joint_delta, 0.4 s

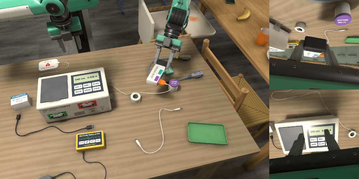R joints 100 31 -85 96 -74 100 -108, 566 -106 269, -11 3 -99, 9 100 2, 50. L joints 109 55 -125 101 109 -27 -15, 679 247 140, 46 -51 -73, 75 66 0, 48. Torso joints 590. Base. Camera 1257 -130 817, -57 24 -79, 39 92 -1

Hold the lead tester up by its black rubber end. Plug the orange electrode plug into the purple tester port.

R501536500528506505492500 L478484528497183480925490 B500500500
